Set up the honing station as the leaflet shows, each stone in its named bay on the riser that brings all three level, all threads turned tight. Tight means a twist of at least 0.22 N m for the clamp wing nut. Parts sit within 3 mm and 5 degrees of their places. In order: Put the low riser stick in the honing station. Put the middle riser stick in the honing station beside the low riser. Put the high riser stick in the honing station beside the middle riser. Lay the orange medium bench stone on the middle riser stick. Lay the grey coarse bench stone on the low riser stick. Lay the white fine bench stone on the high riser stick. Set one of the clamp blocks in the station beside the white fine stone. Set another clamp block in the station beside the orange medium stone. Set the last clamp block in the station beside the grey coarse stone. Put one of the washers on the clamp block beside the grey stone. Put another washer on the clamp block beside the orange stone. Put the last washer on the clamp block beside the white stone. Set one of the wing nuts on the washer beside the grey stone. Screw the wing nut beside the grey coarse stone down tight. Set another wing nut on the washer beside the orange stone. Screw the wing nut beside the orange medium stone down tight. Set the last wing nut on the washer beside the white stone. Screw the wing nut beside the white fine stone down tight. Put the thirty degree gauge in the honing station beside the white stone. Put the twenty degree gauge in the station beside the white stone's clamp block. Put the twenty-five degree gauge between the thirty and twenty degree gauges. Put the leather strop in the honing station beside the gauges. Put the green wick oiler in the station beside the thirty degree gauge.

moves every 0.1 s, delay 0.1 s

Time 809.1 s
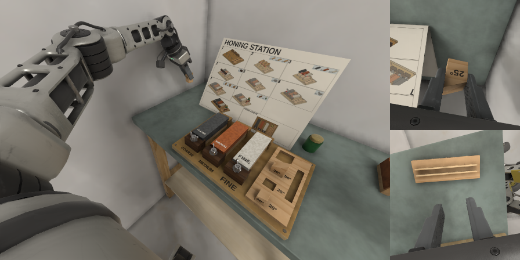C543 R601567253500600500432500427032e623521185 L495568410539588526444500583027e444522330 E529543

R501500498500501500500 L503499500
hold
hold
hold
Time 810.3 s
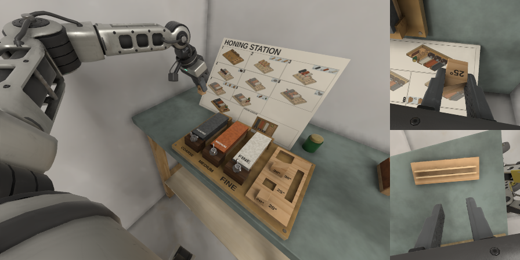C543 R601567252500600500431500428032e623522184 L510568381537588529440499580027e430518326 E529543

L527503442499497500500e504489499
L527503442499497500500e511488501
L527502442500497500500e517487502
L527502442500497500500
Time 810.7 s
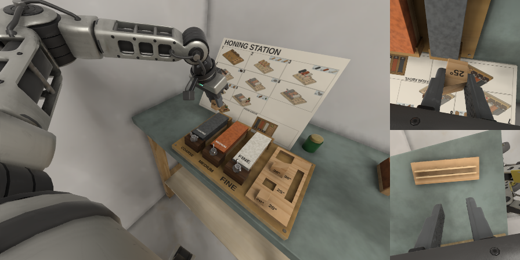C543 R601567252500600500431500428032e623522184 L522569355536588531436500577027e431513326 E529543

L527502442499497500500
L527502443499497500500
L527502443499497500500
L527502443499496499500e548486498
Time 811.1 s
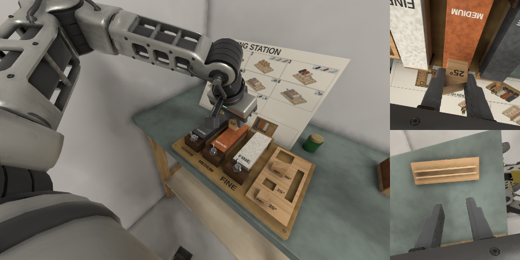C543 R601567252500600500431500428032e623522184 L534570329534588532433499574027e444508327 E529543

L526502443500496499500e552486494
L526503443500497500500e555489490
L524507449500497500500
L520512457
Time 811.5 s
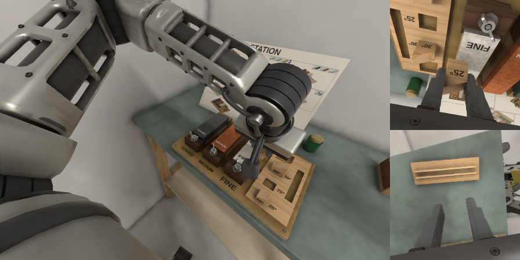C543 R601567252500600500431500428032e623522184 L546571304533588534429499570027e467502325 E529543

L513518471499499500500
L506523486499499500500
L502522496
L501518499
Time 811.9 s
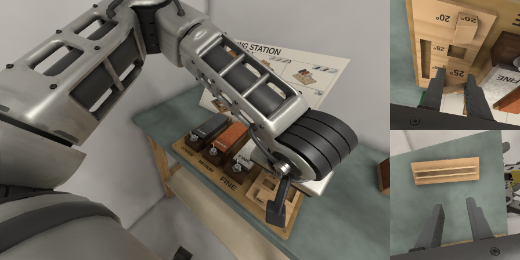C543 R601567252500600500431500428032e623522184 L551580294532588534427500569027e483505321 E529543

L500511500
hold
hold
L500501500
L501503500
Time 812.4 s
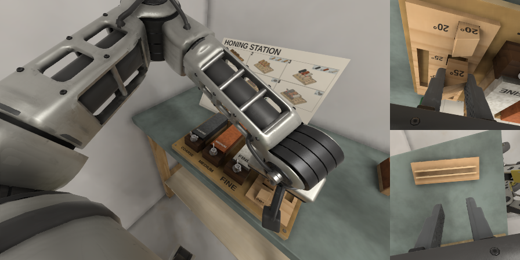C543 R601567252500600500431500428032e623522184 L551584294532588534428500569027e484508321 E529543

L501505500
L500506500e503499498
L499508500e503501499
L500508500
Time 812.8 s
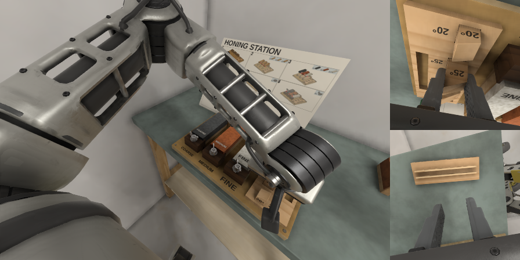C543 R601567252500600500431500428032e623522184 L551586293532588534428500569027e485509321 E529543

L500505500
L500501500
hold
hold
R505502506500493500500 L500501500500500500510
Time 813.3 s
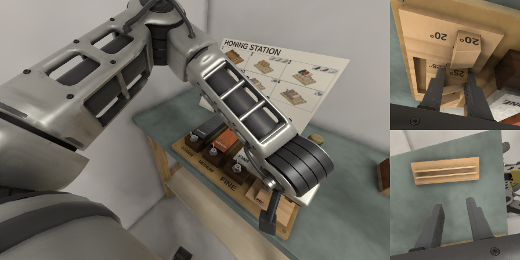C543 R601567252500600500431500428032e623522184 L551588293532588534428500569027e486510321 E529543

R511504514500485500500 L500498500500500500509
R519508525500476500500 L500481500
R525511533500467500500 L498464502499500501500
R528512537500462500500 L485465511497500503500
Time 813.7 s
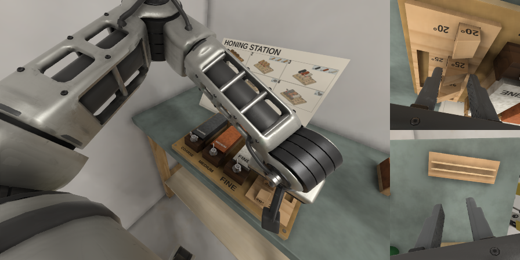C543 R607570260500600499454499411032e623521189 L551582293532588534428500569036e485508321 E529543

R530512539500459500500 L471474521494500506500
R531512541501458500500e500495536 L460483529492500508500
R531512541501459500497 L454490533491500509500e440501511
R531512540501459499500 L452493534490500509500e440505507
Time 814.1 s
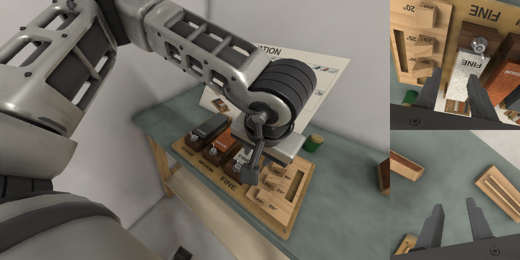C543 R620575278499600499514499401030e624518204 L537571304524594525428500569036e467503325 E529543

R529512538501460499500 L451494534490500509500e444508502
R525511534501465500500 L451495534490500510500
R521509527501472500500 L453495533490500510500
R515508519501480499500 L459495529491500509500
